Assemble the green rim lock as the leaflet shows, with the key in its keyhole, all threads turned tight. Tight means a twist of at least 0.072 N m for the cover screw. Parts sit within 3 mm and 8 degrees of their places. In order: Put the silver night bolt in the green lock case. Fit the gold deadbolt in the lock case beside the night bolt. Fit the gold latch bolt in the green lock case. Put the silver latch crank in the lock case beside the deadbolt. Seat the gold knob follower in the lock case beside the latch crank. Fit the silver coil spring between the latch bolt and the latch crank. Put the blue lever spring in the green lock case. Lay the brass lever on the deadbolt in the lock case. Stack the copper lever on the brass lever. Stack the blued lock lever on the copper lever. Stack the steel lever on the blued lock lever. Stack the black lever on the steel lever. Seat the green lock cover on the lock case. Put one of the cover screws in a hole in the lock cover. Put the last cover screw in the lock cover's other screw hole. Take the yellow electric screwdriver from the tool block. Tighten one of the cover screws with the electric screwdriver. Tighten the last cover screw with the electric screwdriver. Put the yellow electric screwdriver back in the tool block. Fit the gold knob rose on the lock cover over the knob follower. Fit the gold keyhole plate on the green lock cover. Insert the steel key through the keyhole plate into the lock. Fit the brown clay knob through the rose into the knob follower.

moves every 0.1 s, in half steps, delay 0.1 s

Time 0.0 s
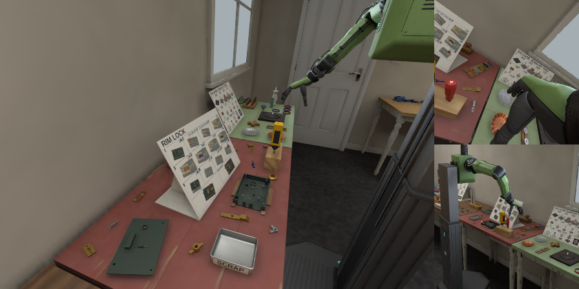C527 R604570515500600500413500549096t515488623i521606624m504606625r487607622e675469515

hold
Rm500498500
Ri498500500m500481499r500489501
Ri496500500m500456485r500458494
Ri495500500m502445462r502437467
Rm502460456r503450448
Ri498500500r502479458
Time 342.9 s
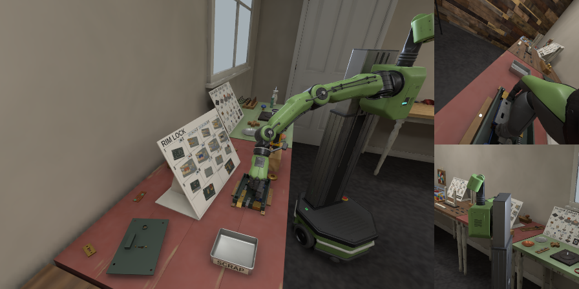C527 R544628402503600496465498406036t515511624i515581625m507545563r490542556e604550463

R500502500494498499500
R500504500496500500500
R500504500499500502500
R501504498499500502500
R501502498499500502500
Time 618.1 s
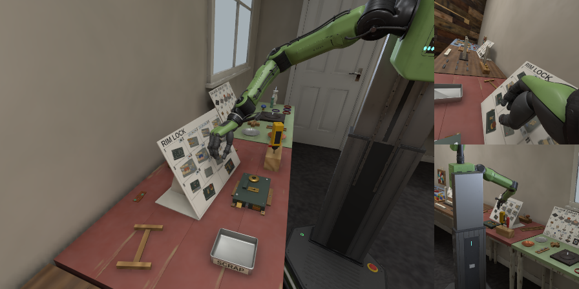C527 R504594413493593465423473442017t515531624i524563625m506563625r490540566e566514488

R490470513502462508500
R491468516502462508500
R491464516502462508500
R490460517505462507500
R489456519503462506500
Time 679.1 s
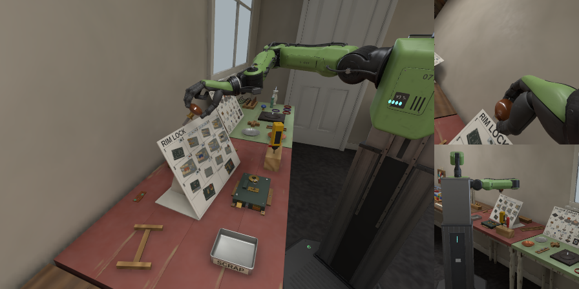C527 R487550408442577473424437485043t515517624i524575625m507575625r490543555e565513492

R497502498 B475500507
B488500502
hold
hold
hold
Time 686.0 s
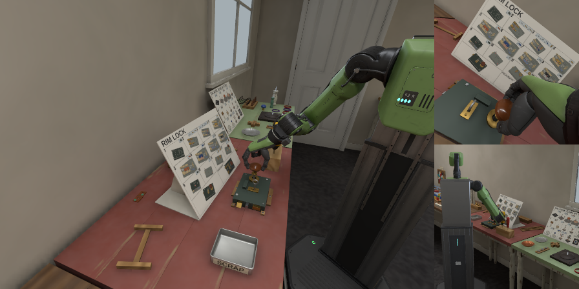C527 R542615423503600498407503537043t515517624i524575625m507575625r490543555e606584474

hold
R501500498
hold
hold
Rt503521496i498489498
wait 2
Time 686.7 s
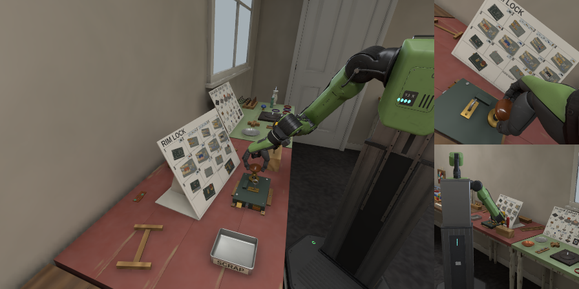C527 R542615423503600497407503537043t515517624i524575625m507575625r490543555e606584474

R500500500
R500502500
R500506500e498508499
R501506498e498512499
R501508498e498512499
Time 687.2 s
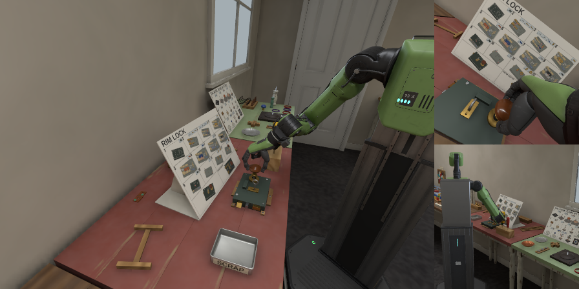C527 R542616423503600498407503537043t516517624i524575625m507575625r490543555e606585474

R500506500e500508500
R500508500e500508500
R500508500e500510500
R501508498t501521496e499510497
R500504500
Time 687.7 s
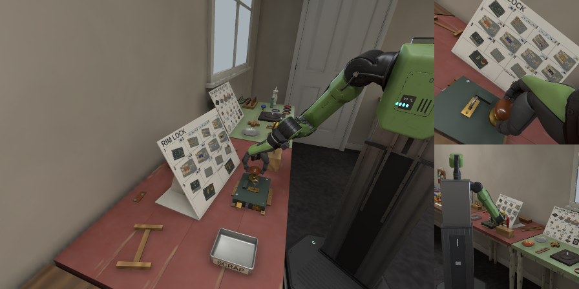C527 R542619423503600498407503537043t515517624i523575625m507575625r490543555e606587474

R500502500
hold
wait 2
R501500498
R501502498
R500502500
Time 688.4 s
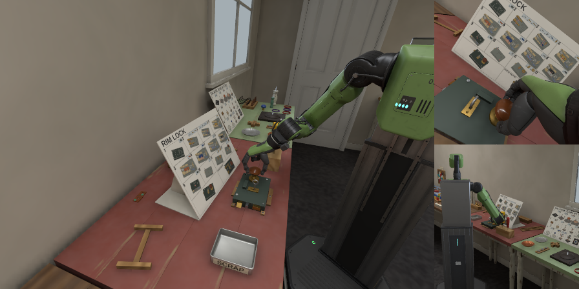C527 R542619423503600497407504536043t515517624i523575625m507575625r490543555e607587474

R500502500
R500502500
hold
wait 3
R500502500t501514498i499493499m500494499
Rt500504500i500498500m500498500
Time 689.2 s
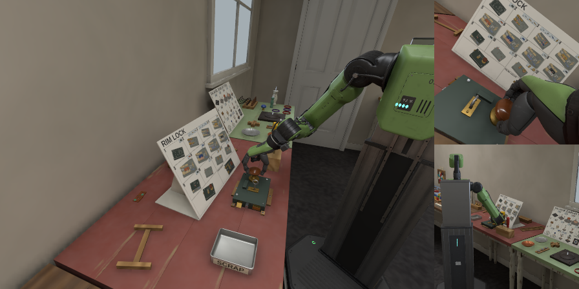C527 R542620423503600497407504536043t515517624i523575625m507575625r490543555e607587474

Rt500499500i500501500m500501500
Rt500498500i500502500m500503500
Rt500497500i500504500m500504500
Rt500496500i500505500m500505500r500500501
Rt500493500i500507500m500507500r500498505
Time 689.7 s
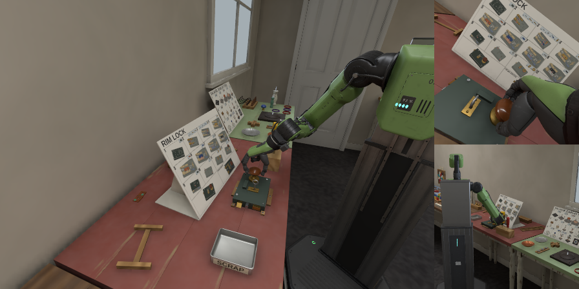C527 R542620423503600497407504536051t515513624i524579625m507579625r490543555e607587474

Rt500495500r500497506
Rr500497507
Rr500499506
hold
hold
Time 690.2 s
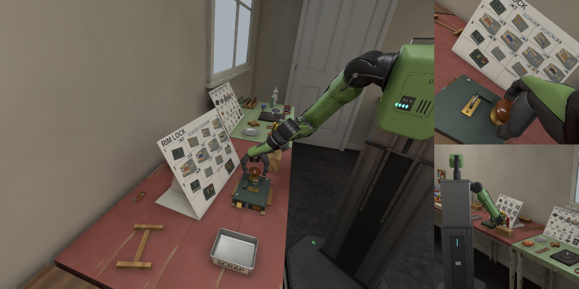C527 R542620423503600497407504536061t515508624i524584625m507585625r490540565e607587474

R500498500
R500490500r500500501e498494499
R501478498e498480499
R501462498e499466497
R500450500e497458498
R500444500e496454500
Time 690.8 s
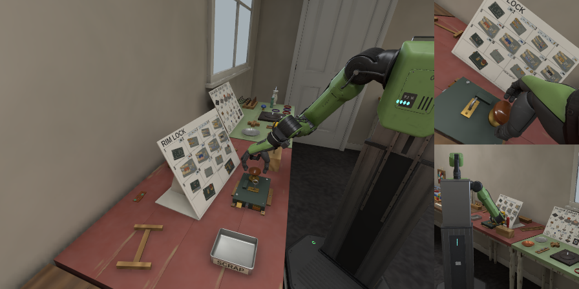C527 R542614423503600497407503537061t515508624i524584625m507585625r490540566e606582474

R500448500e497454498
R500454500e500454500
R499456502e500454500
R500454500e500454500
R500452500e498454499
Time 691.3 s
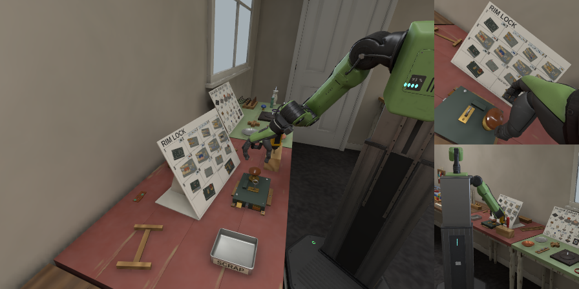C527 R542600423502600498407503537061t515508624i524584625m507585625r490540566e606570474

R500452500e500454500
R500454500e500454500
R502462501e504454500
R502476501e504464500
Re505484499
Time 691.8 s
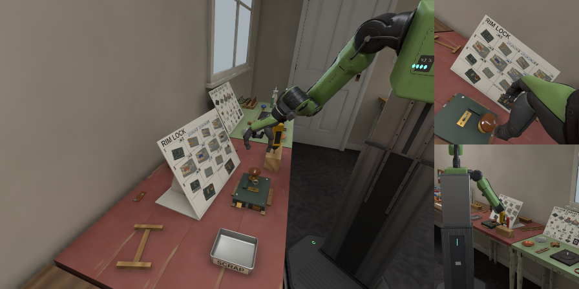C527 R542590423503600497407504537061t515508624i524584625m507585625r490540566e607558474

hold
hold
hold
hold
R500498500
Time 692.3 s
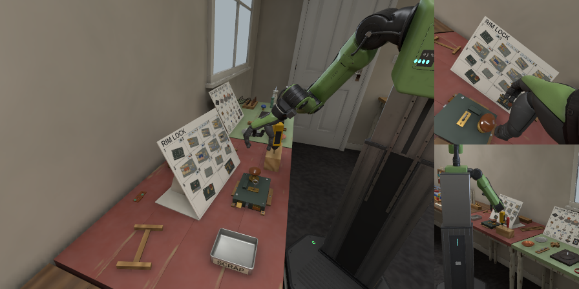C527 R542590423503600497407504536061t515508624i524584625m507585625r490540566e607558474

hold
hold
hold
hold
hold
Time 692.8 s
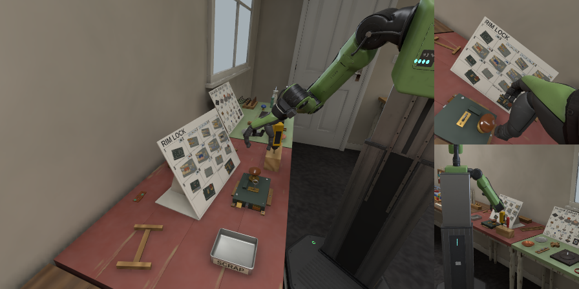C527 R542590423503600497407503536061t515508624i524584625m507585625r490540566e607558474

done
